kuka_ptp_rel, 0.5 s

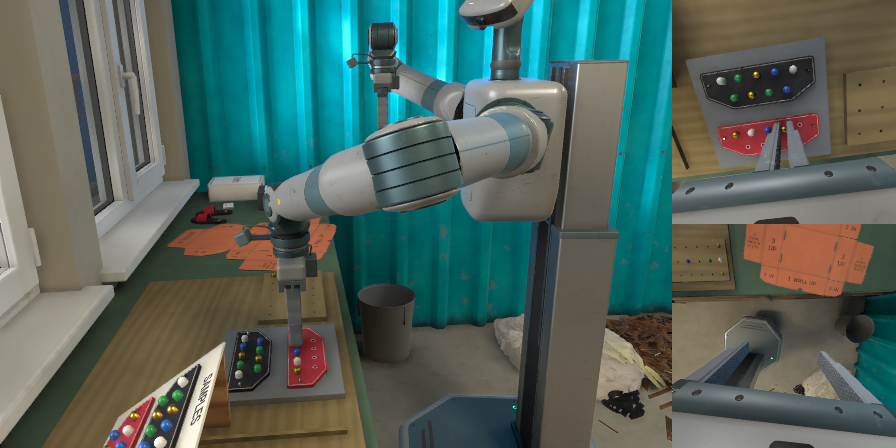R joints 110 57 -67 142 -51 104 -88, 325 -261 336, 0 0 -100, 0 -100 0, 128. L joints 102 65 -120 123 84 -71 67, 476 369 48, 0 0 -100, 17 -98 0, 11. Torso joints 636. Base. Camera 300 1240 537, 10 -95 -29, -99 -10 -3

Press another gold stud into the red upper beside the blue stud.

R: PTP_REL {A1 -0.16, A2 -0.27, A3 -0.18, A4 -0.35, A5 -0.26, A6 0.10, A7 -0.11}
L: PTP_REL {A1 -2.82, A2 -0.33, A3 -0.56, A4 -1.02, A5 -2.29, A6 2.17, A7 0.11}
L: GRIP(0.0)
